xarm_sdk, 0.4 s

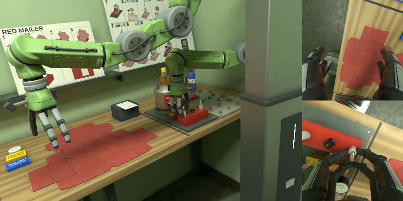R 231 213 59, 0 0 -100, -52 86 0, 11, tips 19 -13 146, 18 14 147, -18 6 143, -18 -6 143. L 73 764 179, 0 0 -100, 92 40 0, 126, tips 18 74 147, 18 -74 147, -18 -74 147, -18 74 147. Base. Camera -633 701 458, 88 -35 -31, -41 -91 -12
right.set_servo_cartesian([231.4, 213.0, 58.7, -179.8, -0.1, -148.9])
right.set_gripper_position(74)
right.move_thumb(18.7, -13.4, 146.3)
right.move_index(18.4, 13.6, 146.6)
right.move_middle(-18.4, 5.8, 142.7)
right.move_ring(-18.4, -5.6, 142.8)
left.set_servo_cartesian([72.7, 763.6, 179.3, -180.0, 0.1, 113.4])
left.set_gripper_position(850)
left.move_thumb(18.4, 74.0, 146.6)
left.move_index(18.4, -74.1, 146.5)
left.move_middle(-18.4, -74.1, 146.5)
left.move_ring(-18.4, 74.1, 146.5)
base.move(0.0, 0.0, 0.0)

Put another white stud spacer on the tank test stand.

right.set_servo_cartesian([230.8, 213.2, 58.5, -179.8, -0.1, -148.4])
right.set_gripper_position(113)
right.move_thumb(18.8, -16.8, 146.8)
right.move_index(18.4, 16.8, 147.0)
right.move_middle(-18.4, 9.1, 143.3)
right.move_ring(-18.4, -8.9, 143.3)
left.set_servo_cartesian([72.7, 763.8, 179.1, -180.0, 0.1, 113.4])
